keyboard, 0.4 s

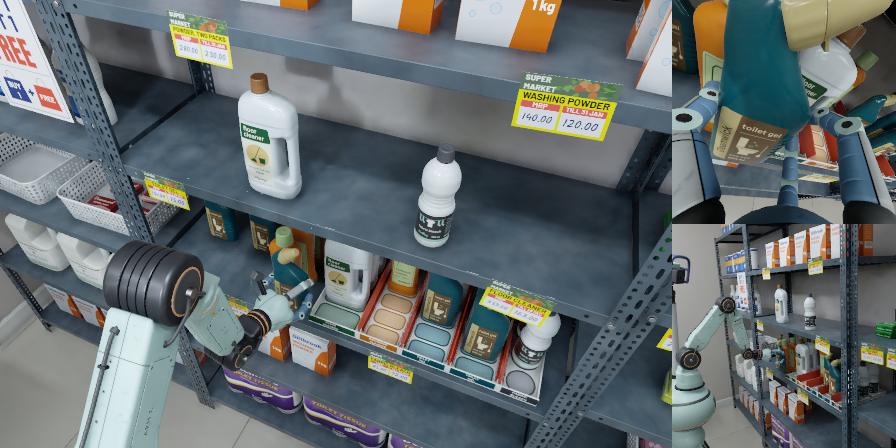R -87 909 736, 51 27 82, 85 0 -53, 74, tips 0 -78 146, 19 21 147, -18 23 148. Base. Camera 1071, 0 69 72, 100 0 0

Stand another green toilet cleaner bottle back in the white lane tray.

> d90 r9 s24 x15
